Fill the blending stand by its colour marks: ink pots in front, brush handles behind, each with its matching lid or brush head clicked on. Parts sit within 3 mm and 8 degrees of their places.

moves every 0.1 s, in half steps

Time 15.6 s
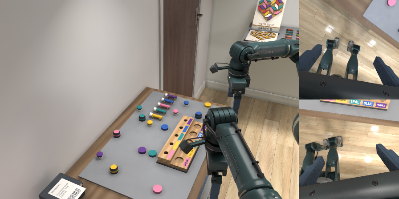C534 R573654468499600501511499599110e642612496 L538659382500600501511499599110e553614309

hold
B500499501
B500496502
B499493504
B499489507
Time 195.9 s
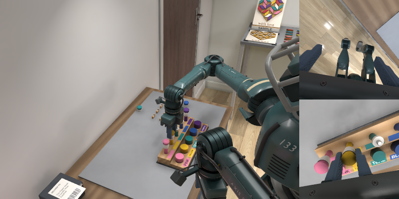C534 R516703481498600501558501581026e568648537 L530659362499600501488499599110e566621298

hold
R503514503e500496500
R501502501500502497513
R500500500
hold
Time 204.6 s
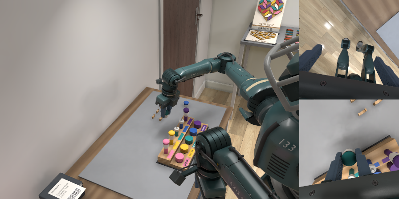C534 R513698511490599512572499570026e584647542 L530659362499600501488499599110e566620298

R558476415
R549494428
R539514446
R520516469
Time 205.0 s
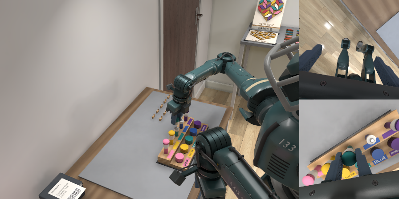C534 R523698497490599511572499570026e584647542 L530659362499600501488499599110e566620298

R507508490
R501502499
hold
hold
R500510500
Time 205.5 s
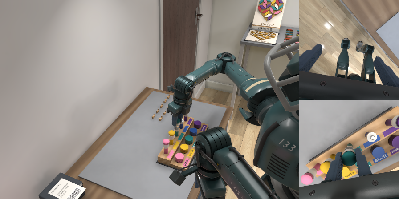C534 R523698496490599511572499570026e583647542 L530659362499600501488499599110e566620298

R500522500
R500526500
R500524500
R500520500
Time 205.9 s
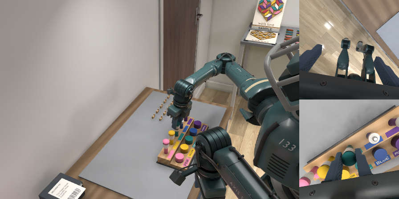C534 R523702496490599511572499570026e583648542 L530659362499600501488499599110e566620298

R501522501
R500528503
R502530504
R503530503
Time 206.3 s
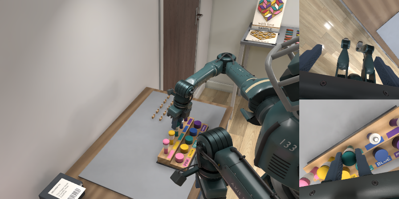C534 R523703496489599511572500570026e584648542 L530659361499600501488499599110e566620298

hold
hold
R501514501
R500502500500500497512
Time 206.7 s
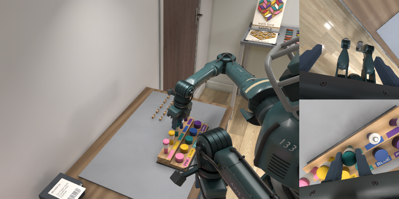C534 R523703496489599511572500570026e584648542 L530659362499600501488499599110e566620298

R500500500500500497500
hold
hold
hold
hold
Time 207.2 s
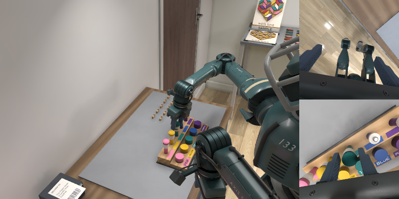C534 R523703496490599511572499570038e583648542 L530658362499600501488499599110e566620298

R503468497
R504440496
R497456503
R488488510
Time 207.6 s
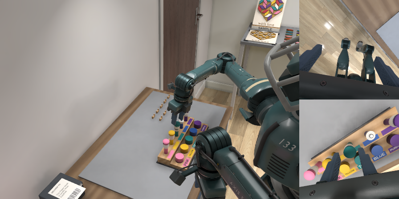C534 R523695496490599511572499570038e583647542 L530658362499600501488499599110e566620298

R488500510
R496502504
hold
R501500501500500500474
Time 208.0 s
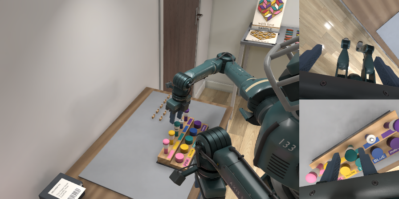C534 R522695498490599511572499570038e583647542 L530659362499600501488499599110e566620298

R500500500
hold
hold
hold
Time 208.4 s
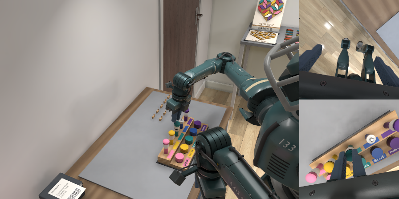C534 R522695498490599511572499570012e583647542 L530659362499600501488499599110e566620298

hold
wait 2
R500512500
R500522500
R501526501
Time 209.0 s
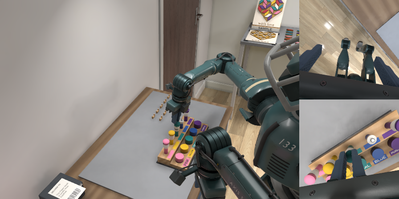C534 R522696498490599511572499570012e583647542 L530658362499600501488499599110e566620298

R503532503
R503542506
R502548507
R503542506
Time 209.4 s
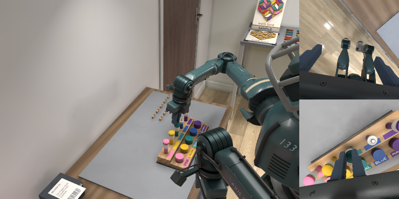C534 R522698498489599511572500570012e584647542 L530659361499600501488499599110e566620298

hold
hold
R501514501
R500488503
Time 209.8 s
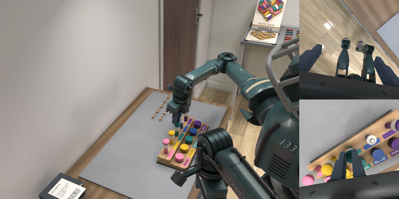C534 R522698498490599511572499570012e584647542 L530659362499600501488499599110e566620298

R504466528
R515456555497500500528
R525476577496500499500
R527500589497500497500
